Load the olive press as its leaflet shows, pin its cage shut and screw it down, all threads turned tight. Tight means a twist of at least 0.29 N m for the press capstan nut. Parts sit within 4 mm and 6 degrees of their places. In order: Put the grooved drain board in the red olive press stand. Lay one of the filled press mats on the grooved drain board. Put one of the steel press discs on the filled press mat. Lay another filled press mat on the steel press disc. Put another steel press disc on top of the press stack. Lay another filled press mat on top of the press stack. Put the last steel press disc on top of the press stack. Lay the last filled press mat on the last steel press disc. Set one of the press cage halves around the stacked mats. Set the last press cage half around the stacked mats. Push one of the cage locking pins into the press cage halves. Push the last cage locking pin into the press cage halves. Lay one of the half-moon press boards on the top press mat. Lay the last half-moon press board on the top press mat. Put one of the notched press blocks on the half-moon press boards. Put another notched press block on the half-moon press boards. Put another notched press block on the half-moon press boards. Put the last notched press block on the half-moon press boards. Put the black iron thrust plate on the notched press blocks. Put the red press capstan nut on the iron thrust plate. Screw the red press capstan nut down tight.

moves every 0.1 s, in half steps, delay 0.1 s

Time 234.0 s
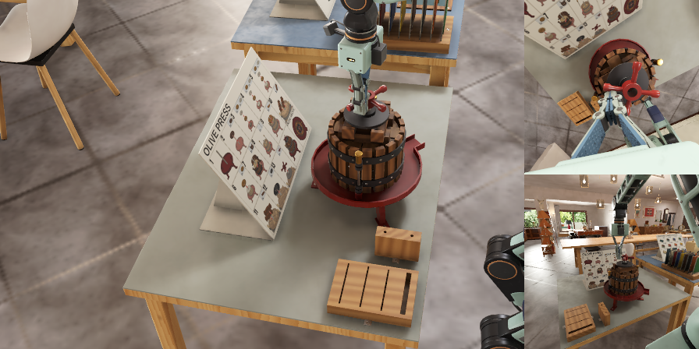C543 R527742546501600500550500587000e605649513

R475500559
R494500565
R515502563
R537502552
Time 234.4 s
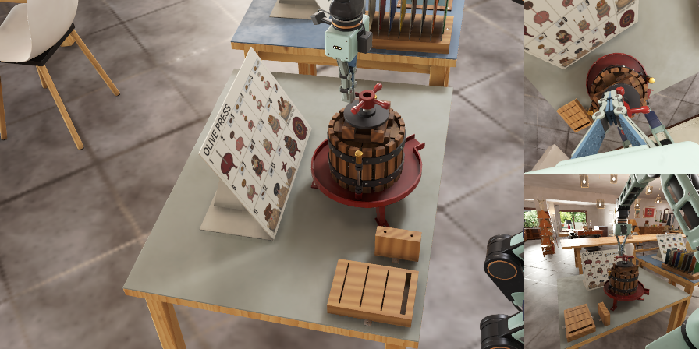C543 R525742559501600499550500587000e600652519

R553500541
R563500520e540474494
R563500500
R559502476
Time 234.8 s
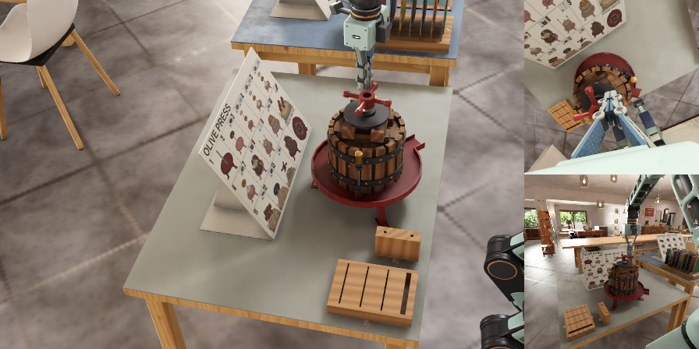C543 R537742564500600499550501587000e609646519

R551502462
R532500445
R514500436
R494500436
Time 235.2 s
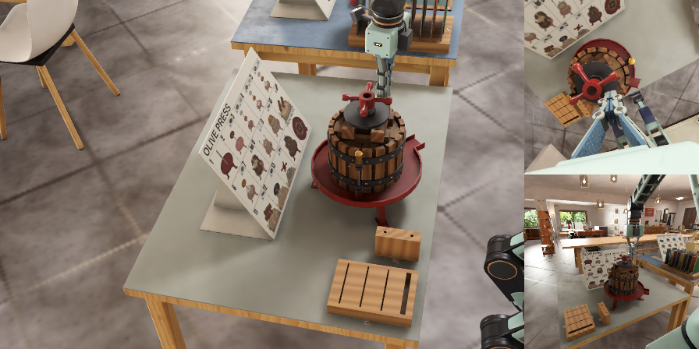C543 R545742553500600500550500587000e619642515

R474500442
R453502455
R441502468
R437502491
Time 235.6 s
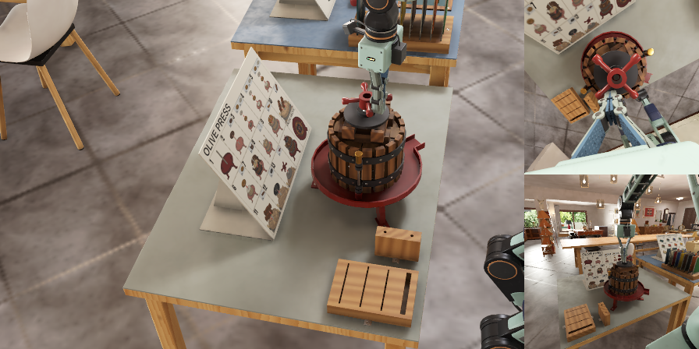C543 R537743544501600500550500586000e614644512

R436502510
R445500534
R457500550
R477500561
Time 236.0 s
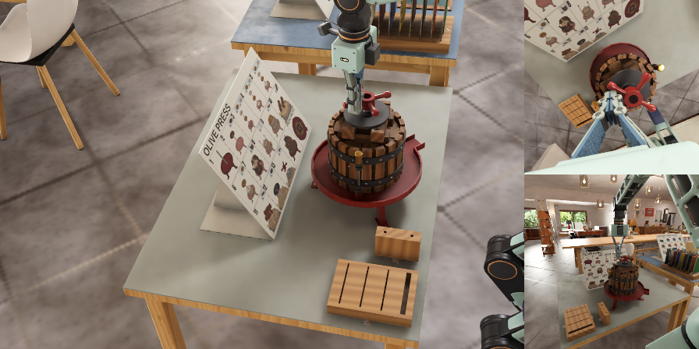C543 R525743549501600499550500587000e602650515

R496502564
R519502562
R538502554
R554500538
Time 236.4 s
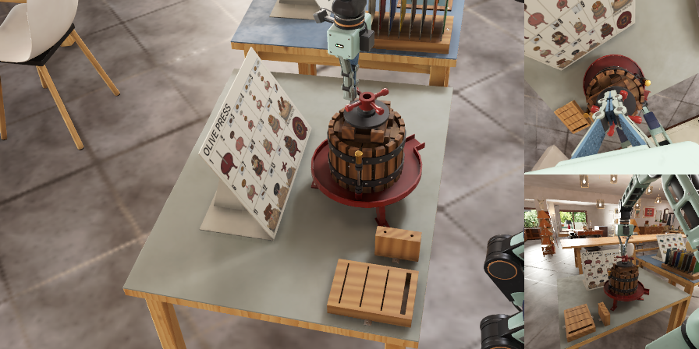C543 R528743562500600499550501587000e602651520

R560500519
R565500498
R560500477
R548500457
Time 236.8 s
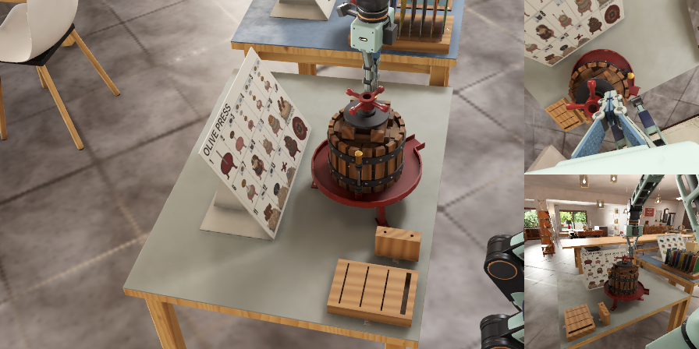C543 R541743562500600500550501586000e612645519

R533502443
R512502438
R492500437
R470500443
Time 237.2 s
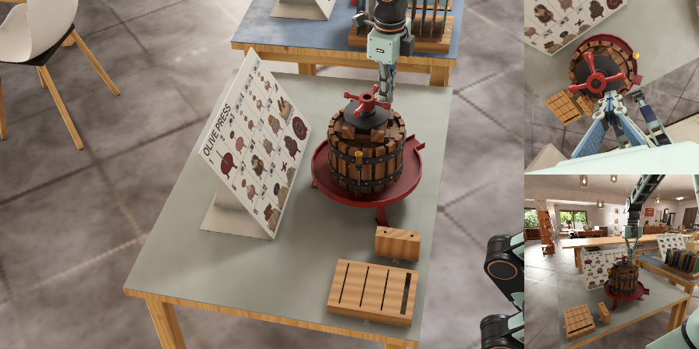C543 R545743550500600500550500586000e619642515

R453500455e469514480
R442502473
R435502492
R438502512
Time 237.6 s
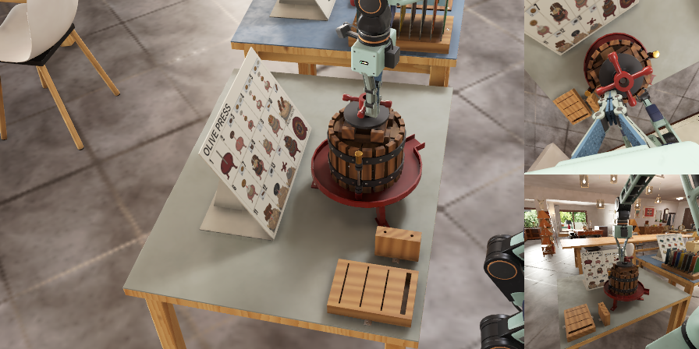C543 R533744543501600500550500587000e610646512

R445500534
R460500550
R477502561
R499502564
